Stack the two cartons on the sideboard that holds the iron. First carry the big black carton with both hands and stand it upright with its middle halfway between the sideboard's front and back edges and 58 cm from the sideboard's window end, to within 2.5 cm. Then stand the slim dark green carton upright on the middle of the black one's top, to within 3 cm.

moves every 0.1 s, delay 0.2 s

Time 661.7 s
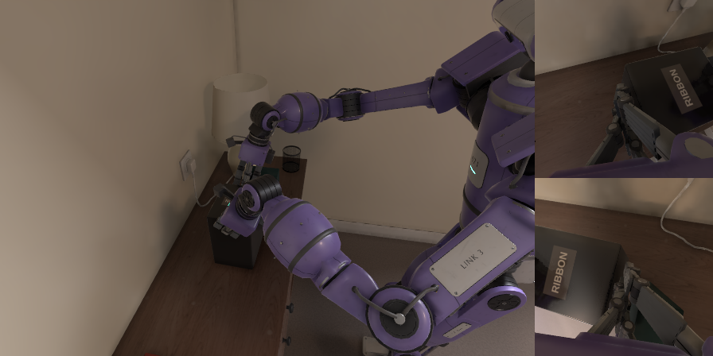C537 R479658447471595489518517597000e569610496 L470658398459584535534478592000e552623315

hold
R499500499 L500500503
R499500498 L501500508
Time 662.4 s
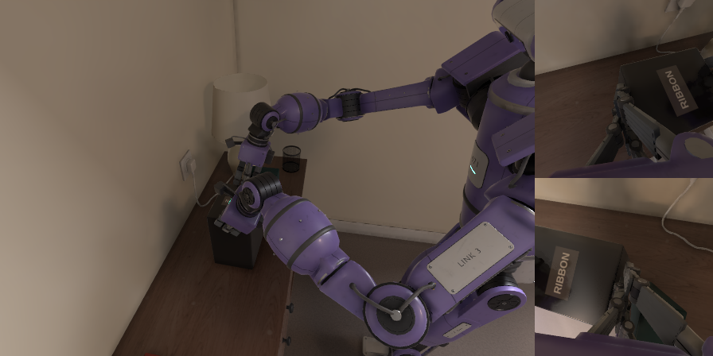C537 R479658446471595489518517597000e569610495 L471658400459584535534478592000e552623317

R500499496 L501498505
R499497497 L501497504
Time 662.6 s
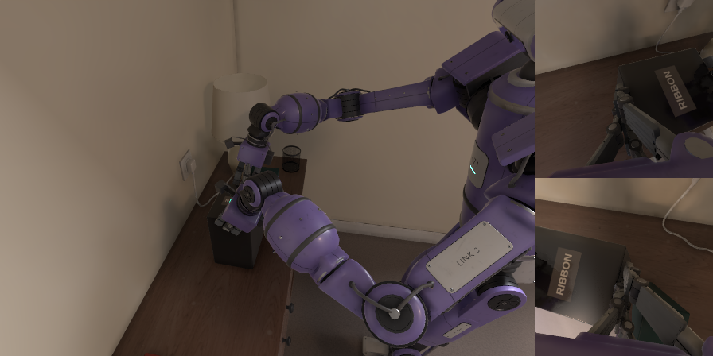C537 R479658445471595489518517597000e568610494 L471658401459584535533478592000e551623318

R499492497 L501492504
R499486496 L502486504
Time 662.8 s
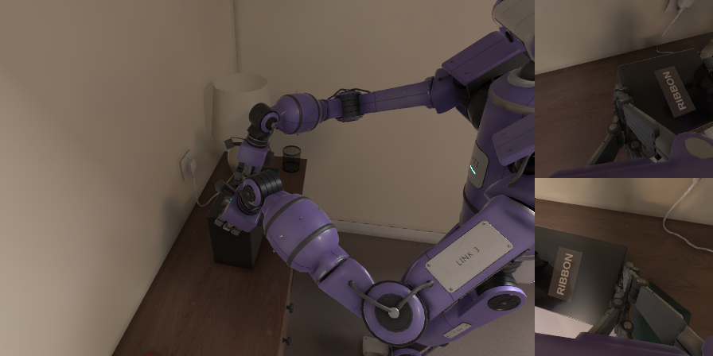C537 R479658445472595489518516597000e568610494 L471658401459584535533479592000e551623318

R499483496 L502483504
R499483496 L502484504
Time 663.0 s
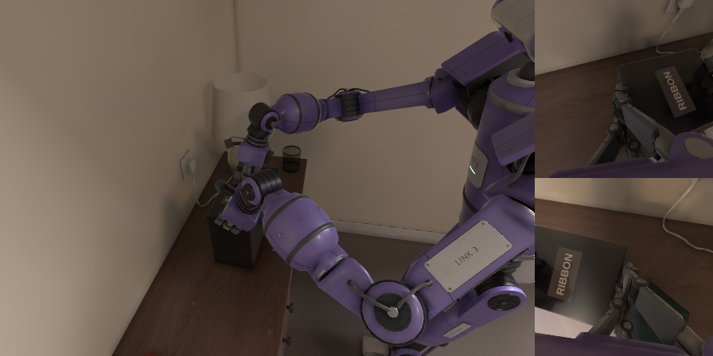C537 R479657445472595489518516597000e568610494 L471657401459584534533479592000e551623318

R499488496 L501489504
hold
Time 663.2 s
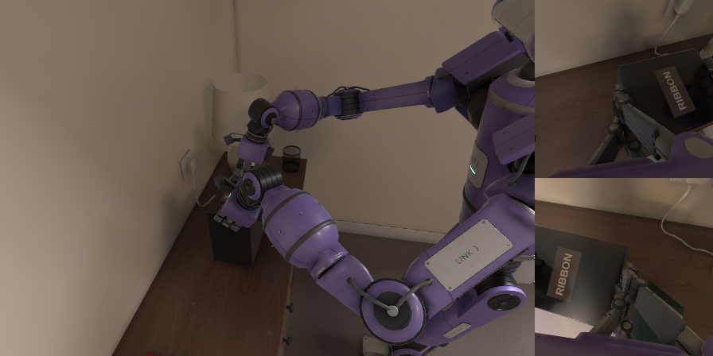C537 R479653445472595490518516597000e567608495 L471654401458584534533479592000e550621318

hold
hold
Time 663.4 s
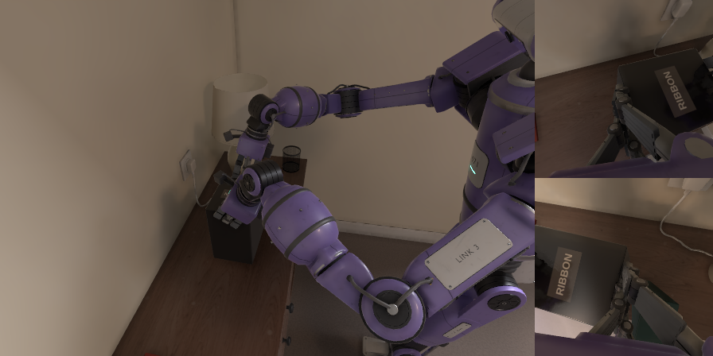C537 R479651445472595490518516597000e567607495 L471651401458584534533479592000e549620318

R500498496 L502498504
hold
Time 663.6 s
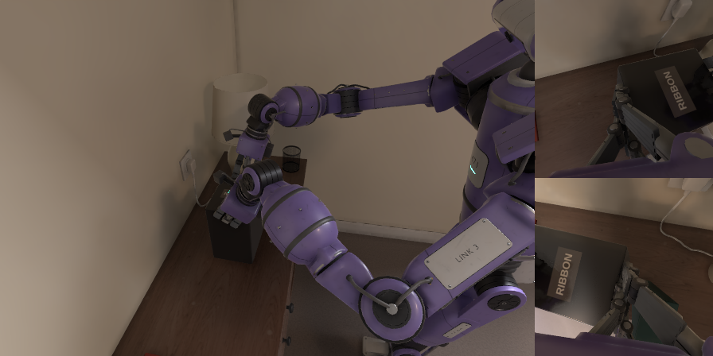C537 R479651445472595490518516597000e567607495 L470651401458584534533479592000e549620318

R498498492 L500498499
R495498483 L498498491
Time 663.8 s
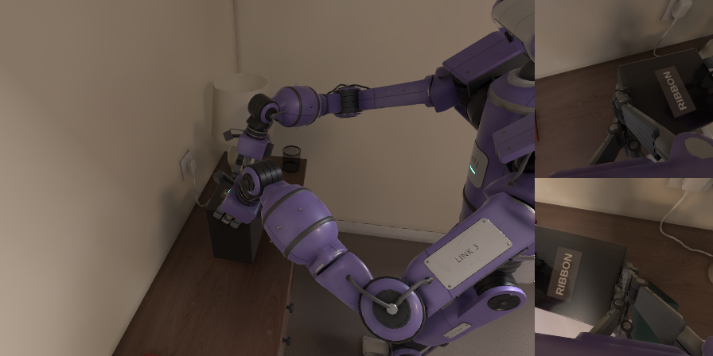C537 R479650445472595490518516597000e567607495 L471651401458584534533479592000e549620318

R492497472 L494497480e506500488
R489496462 L491497470
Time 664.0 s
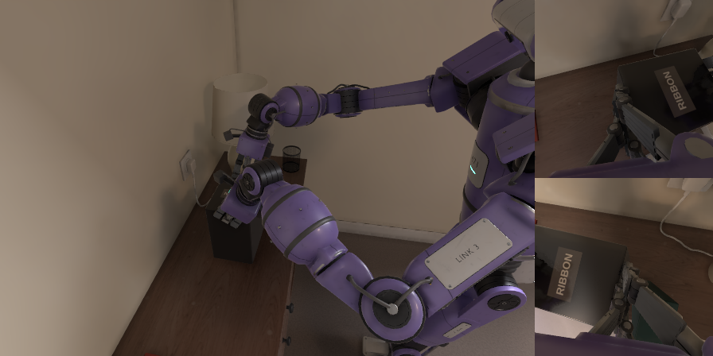C537 R478650444472595490518516597000e566607494 L470651401458584534533479592000e549620317

R487496455 L489497463
R486496452 L488497460
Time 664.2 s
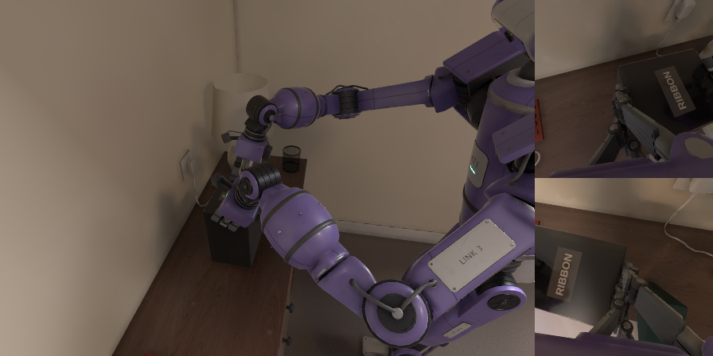C537 R477650440472595489518516597000e564606491 L469650396458584534533479592000e550620315

R486496451499500501500 L487497459
R486497451 L487498458
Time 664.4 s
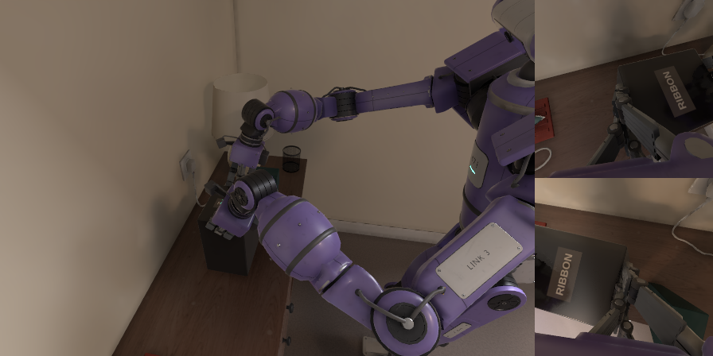C537 R474650431472595490518516597000e560605484 L466650387459584534533479592000e552618310

R486498451 L487499458
R486500451 L487501458
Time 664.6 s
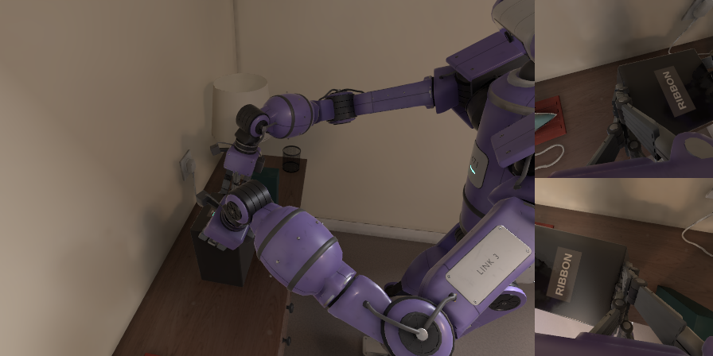C537 R471649421472595490518516597000e556604476 L463650378459584535533479592000e554616306

R486500453 L488502460
R487501455 L489502462
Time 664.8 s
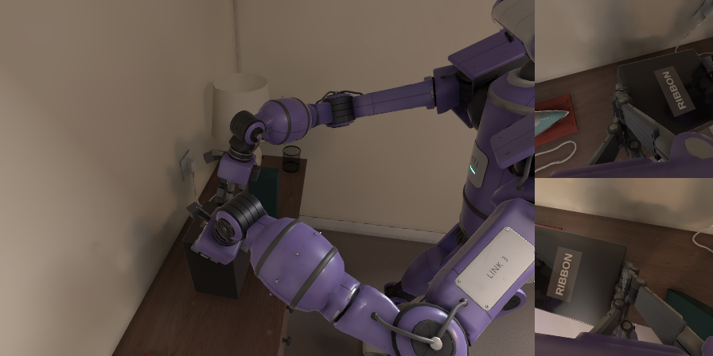C537 R468649412472595490518516597000e553602468 L460649368459584535533478592000e555615302

R489502463 L490503469
R493504472 L493506479
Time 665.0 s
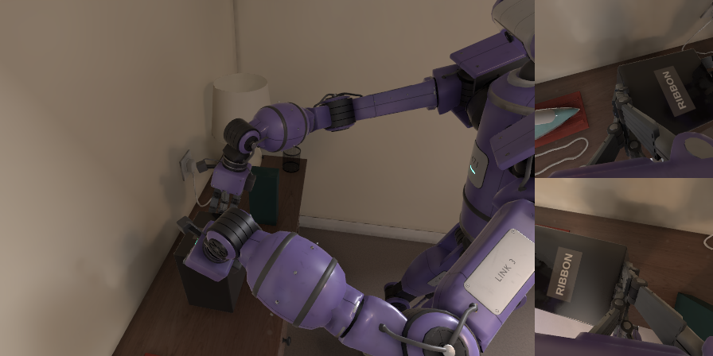C537 R466650402472595490518516597000e551600458 L458650359459584535534478592000e557613299

R495507482 L496509489
R497510489 L498511496
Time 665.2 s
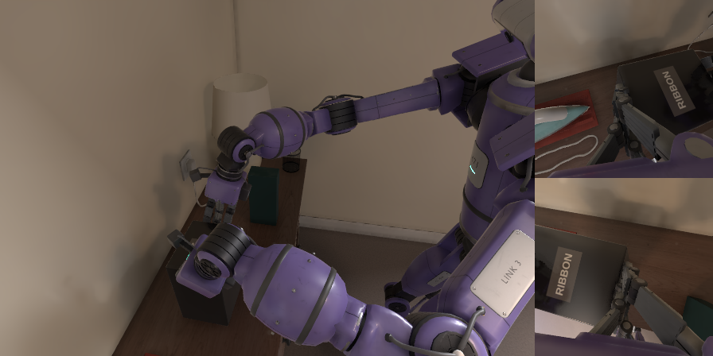C537 R463651394472595490518516597000e549598449 L455651351459584535534478592000e558612297

R499512493 L500512500
R500513496 L501513502e503510504
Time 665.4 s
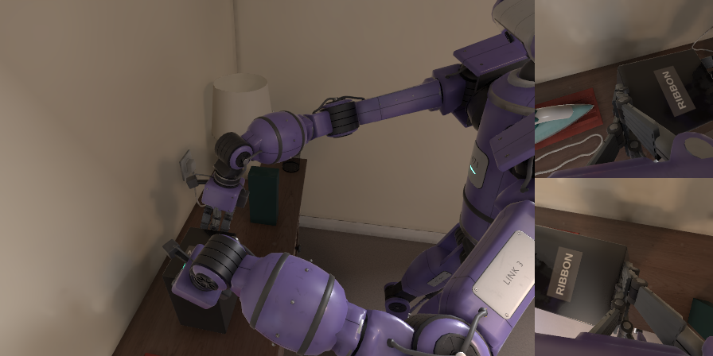C537 R462653391472595490518516597000e549597445 L454653347459584535533478592000e558612297

R500509496 L501510503e503508504
hold
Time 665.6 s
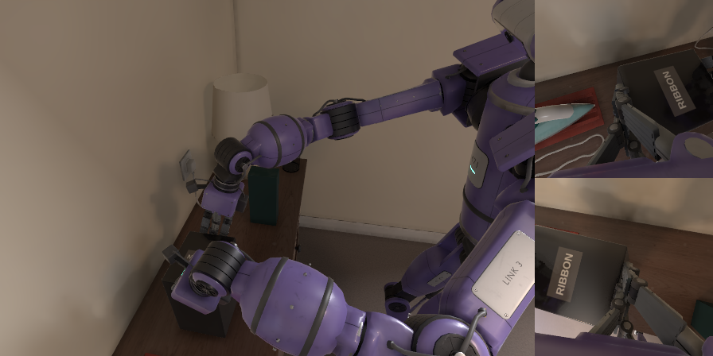C537 R462656390472595490518516597000e550598443 L454656347459584535533478592000e559613297

hold
hold
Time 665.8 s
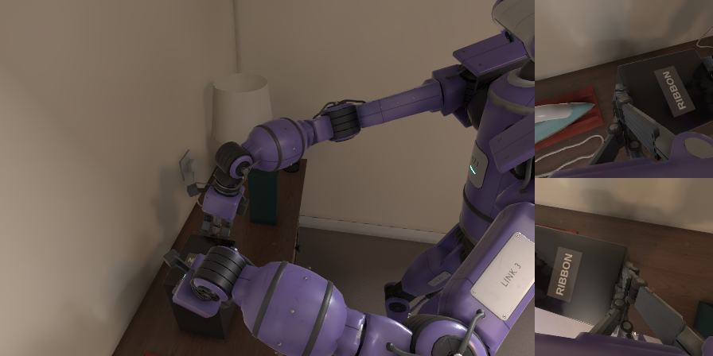C537 R462658390472595489517516597000e550599443 L454658346458584535533478592000e559615298

L501501504501501500500
R500501498 L501501503
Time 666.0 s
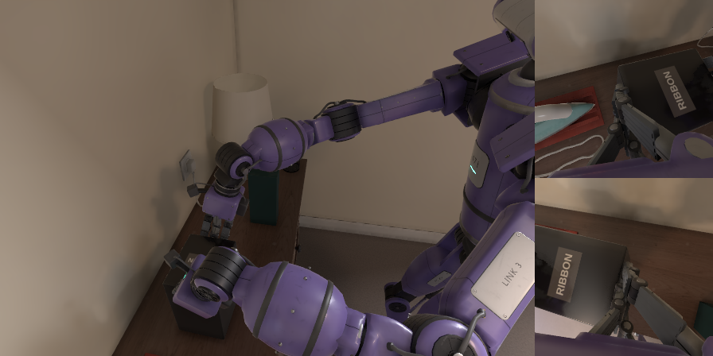C537 R462658390471595489517516597000e550599443 L454658346458584535533479592000e559615298

R500500500 L500501501
R501500504e501506506 L499501497
